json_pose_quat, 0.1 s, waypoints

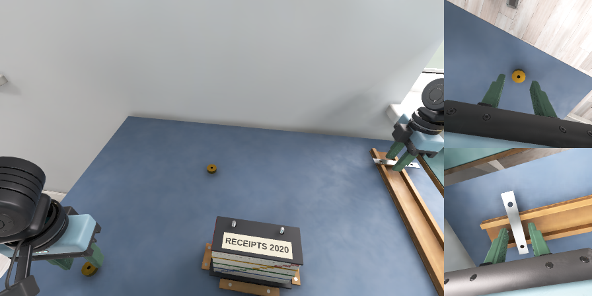R 626 -480 789, 1 1 -100, -99 17 -1, 36. L 363 256 807, 0 0 -100, -8 100 0, 45. Base. Head 0 44. Camera 222 0 1229, 72 0 -69, 0 -100 0
{"right": {"position": [0.626, -0.480, 0.789], "rotation": [0.006, -0.645, 0.765, 0.002], "gripper": 0.036}, "left": {"position": [0.363, 0.256, 0.807], "rotation": [0.002, 0.038, -0.999, 0.000], "gripper": 0.045}, "base": [0.000, 0.000, 0.000], "head": [-0.002, 0.768]}

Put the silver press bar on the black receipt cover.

{"right": {"position": [0.627, -0.480, 0.789], "rotation": [0.004, -0.648, 0.762, 0.002], "gripper": 0.014}, "left": {"position": [0.363, 0.256, 0.806], "rotation": [0.002, 0.033, -0.999, -0.002]}, "head": [-0.007, 0.769]}
